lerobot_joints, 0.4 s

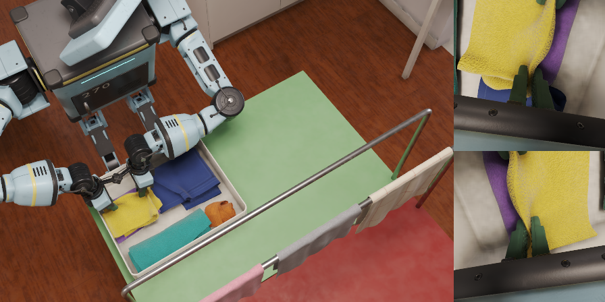R joints 120 48 -126 128 68 -51 -4, 381 -174 846, 11 21 -97, 99 -1 11, 8. L joints 87 10 -88 105 57 -82 3, 384 -76 845, 13 -22 -97, -99 0 -13, 8. Torso joints 443. Base. Camera 1169 -129 2372, -44 21 -87, 50 86 -4
{"right_j1.pos": 119.8, "right_j2.pos": 47.9, "right_j3.pos": -125.6, "right_j4.pos": 128.4, "right_j5.pos": 67.9, "right_j6.pos": -51.0, "right_j7.pos": -4.1, "right_grip.pos": 7, "left_j1.pos": 86.9, "left_j2.pos": 9.9, "left_j3.pos": -88.0, "left_j4.pos": 105.5, "left_j5.pos": 56.7, "left_j6.pos": -81.7, "left_j7.pos": 3.5, "left_grip.pos": 8, "t1.pos": 443.1, "forward.pos": 0.0, "left.pos": 0.0, "turn_left.pos": 0.0}

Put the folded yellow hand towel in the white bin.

{"right_j1.pos": 117.3, "right_j2.pos": 48.2, "right_j3.pos": -126.1, "right_j4.pos": 130.0, "right_j5.pos": 62.3, "right_j6.pos": -51.1, "right_j7.pos": -0.4, "right_grip.pos": 4, "left_j1.pos": 85.3, "left_j2.pos": 10.0, "left_j3.pos": -89.4, "left_j4.pos": 106.8, "left_j5.pos": 54.3, "left_j6.pos": -81.2, "left_j7.pos": 5.1, "left_grip.pos": 5, "t1.pos": 443.1, "forward.pos": 0.0, "left.pos": 0.1, "turn_left.pos": 0.0}
